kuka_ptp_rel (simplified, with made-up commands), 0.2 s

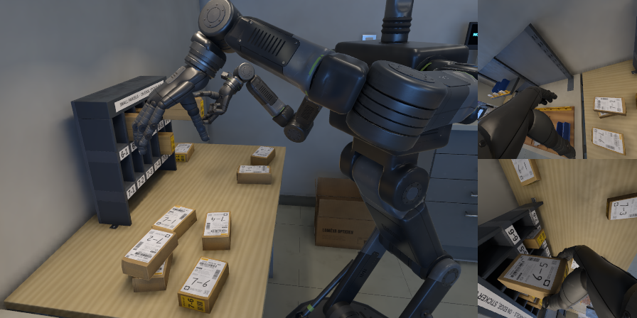R joints -4 35 49 120 67 -91 157, 393 -489 1110, 97 23 0, 0 0 -100, 78, tips 15 2 125, 23 95 126, 6 94 125, -10 43 56, -22 42 51. L joints 96 27 -74 87 -118 89 -123, 566 93 1203, 0 0 -100, -100 0 0, 96, tips 15 12 123, 21 -106 124, 4 -106 125, -13 -107 122, -28 -104 102. Torso joints 383. Base. Camera 641 686 1412, -30 -87 -40, -94 33 -3

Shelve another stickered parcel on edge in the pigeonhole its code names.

R: PTP_REL {A1 0.10, A2 0.08, A3 -0.09, A4 -0.34, A5 -0.03, A6 0.11, A7 -0.20}
R: GRIP(62.5)
